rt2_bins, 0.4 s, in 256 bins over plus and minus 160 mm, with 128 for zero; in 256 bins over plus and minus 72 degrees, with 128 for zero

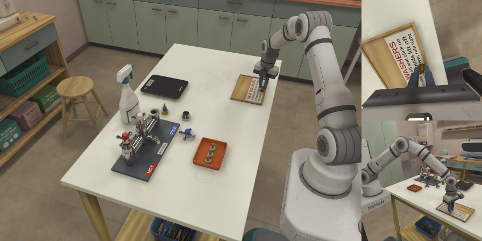R 345 -573 38, 0 -1 -100, -98 22 -1, 14. Base. Camera 279 728 900, 28 -70 -66, -93 -36 -1

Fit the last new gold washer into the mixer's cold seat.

0 129 128 134 128 128 128 240 128 128 128
